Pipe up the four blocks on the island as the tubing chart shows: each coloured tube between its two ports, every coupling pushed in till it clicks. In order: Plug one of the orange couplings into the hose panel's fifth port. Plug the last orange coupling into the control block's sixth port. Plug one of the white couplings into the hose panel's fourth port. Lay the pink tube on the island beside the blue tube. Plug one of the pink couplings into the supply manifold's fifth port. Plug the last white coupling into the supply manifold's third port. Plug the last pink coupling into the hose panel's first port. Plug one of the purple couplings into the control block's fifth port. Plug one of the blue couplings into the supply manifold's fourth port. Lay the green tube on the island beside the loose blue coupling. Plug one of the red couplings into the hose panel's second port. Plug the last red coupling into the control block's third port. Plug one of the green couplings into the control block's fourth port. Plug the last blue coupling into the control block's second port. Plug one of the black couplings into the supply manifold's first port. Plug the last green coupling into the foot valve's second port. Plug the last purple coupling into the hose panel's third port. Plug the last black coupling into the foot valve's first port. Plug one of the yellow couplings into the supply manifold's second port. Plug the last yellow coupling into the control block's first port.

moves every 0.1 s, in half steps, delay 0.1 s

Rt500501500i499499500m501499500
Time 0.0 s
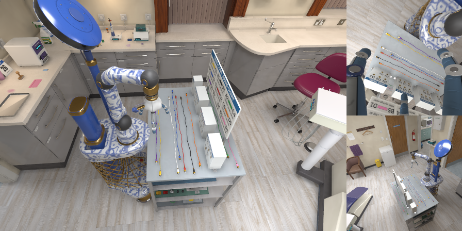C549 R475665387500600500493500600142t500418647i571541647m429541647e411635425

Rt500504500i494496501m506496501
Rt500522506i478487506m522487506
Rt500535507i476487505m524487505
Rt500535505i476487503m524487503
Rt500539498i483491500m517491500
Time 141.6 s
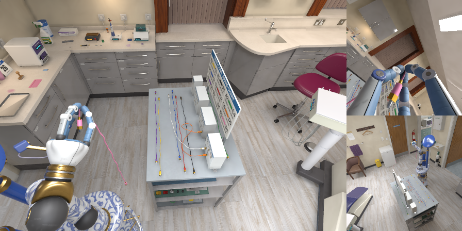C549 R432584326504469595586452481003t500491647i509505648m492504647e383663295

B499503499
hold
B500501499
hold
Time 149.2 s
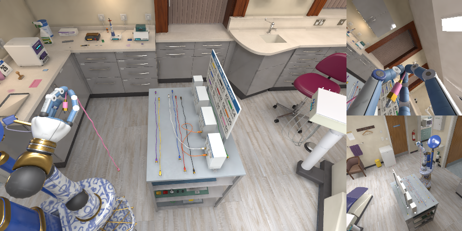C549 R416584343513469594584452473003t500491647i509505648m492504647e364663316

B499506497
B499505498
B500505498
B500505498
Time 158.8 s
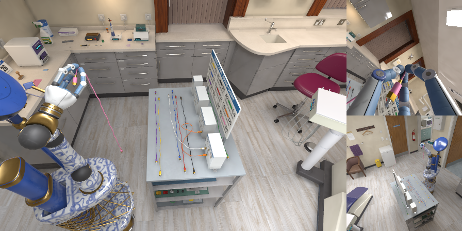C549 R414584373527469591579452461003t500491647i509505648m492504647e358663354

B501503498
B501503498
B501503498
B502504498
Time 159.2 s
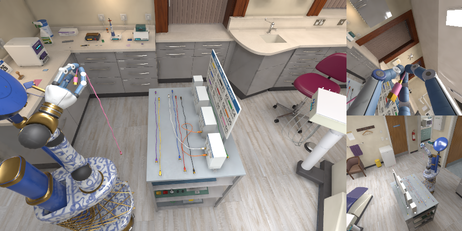C549 R413584374527469591579453460003t500491647i509505648m492504647e358663356

B502504498
B502504498
B502504498
B502505497
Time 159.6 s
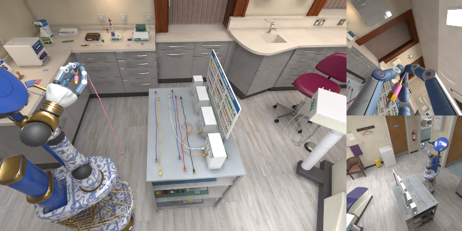C549 R414584375528469591578452460003t500491647i509505648m492504647e358663357

B502505497
B502505497
B502505497
B502505497
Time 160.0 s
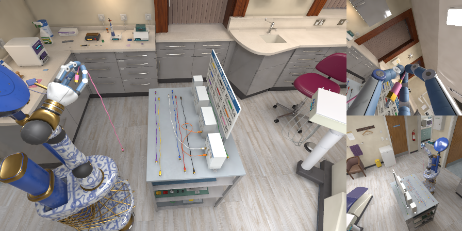C549 R414584377529469591578453459003t500491647i509505648m492504647e358663359

B502505497
B502505497
B502505497
B502505497
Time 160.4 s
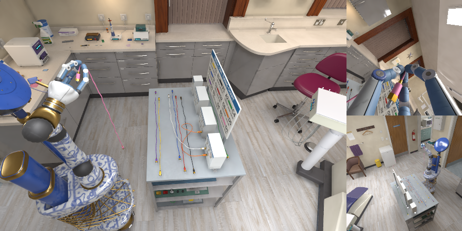C549 R414584379529469591578452459003t500491647i509505648m492504647e358663362

B502505497
B502505497
B502505497
B502505497
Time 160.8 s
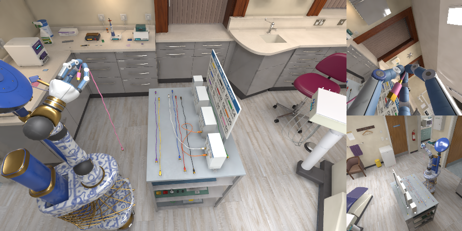C549 R414584381530469590577452458003t500491647i509505648m492504647e358663364

B502505497
B502505497
B502504497
B502504498
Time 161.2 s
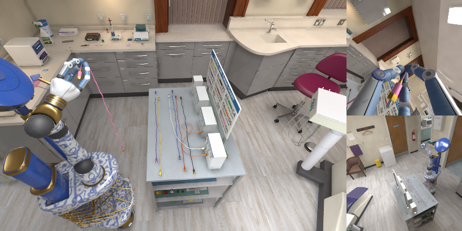C549 R414584382531469590577452457003t500491647i509505648m492504647e358663366

B501504498
B501504498
B501504498
B502504498
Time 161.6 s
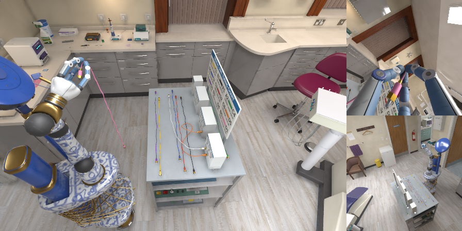C549 R414584384532469590577452457003t500491647i509505648m492504647e358663368

B502503498
B501502498
B501502498
B501503499
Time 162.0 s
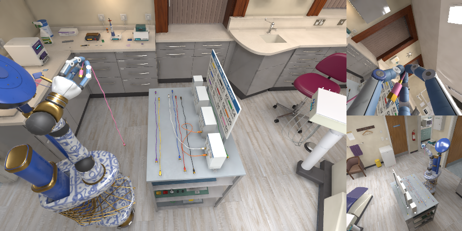C549 R415584384532469590576453456003t500491647i509505648m492504647e359663369

B501502499
B500501499
B500501499
hold
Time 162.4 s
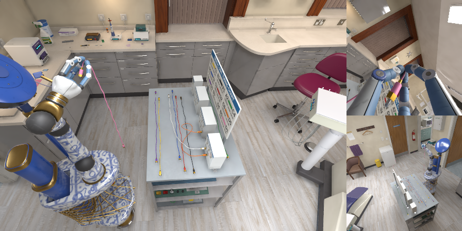C549 R415584385533469589576453456003t500491647i509505648m492504647e359663370

hold
B500501500
B501502499
B502503498
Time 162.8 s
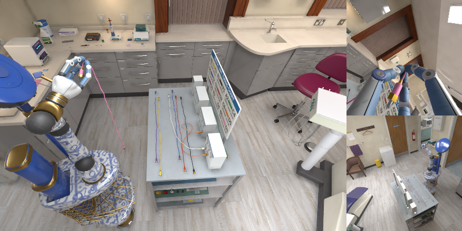C549 R415584386533469589576452456003t500491647i509505648m492504647e359663371

B502505497
B503507496
B503509495
B504509494
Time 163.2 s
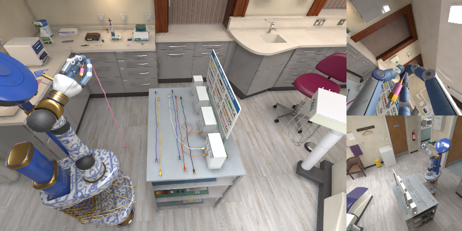C549 R415584388533469589576452455003t500491647i509505648m492504647e359663372

B504508495
B503507496
B502506496
B501504498
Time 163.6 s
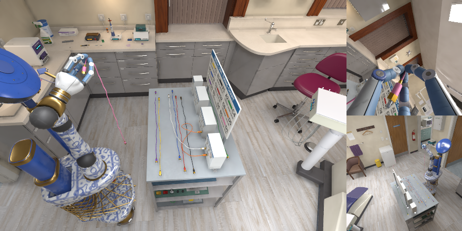C549 R416584390535469589575452454003t500491647i509505648m492504647e359663376

hold
hold
B501501499
hold
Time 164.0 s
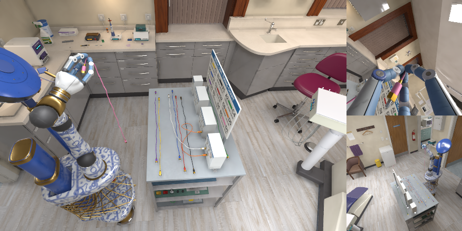C549 R416584391535469588575452454003t500491647i509505648m492504647e359663377

B500501499
B500501499
B501502499
B501503499
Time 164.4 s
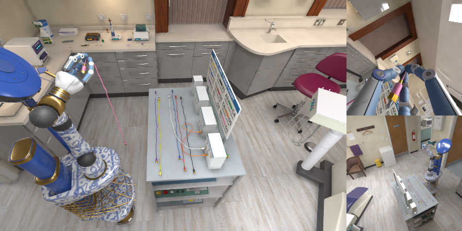C549 R416584391535469588575452454003t500491647i509505648m492504647e359663378

B501503499
B501503498
B501503498
B502503498
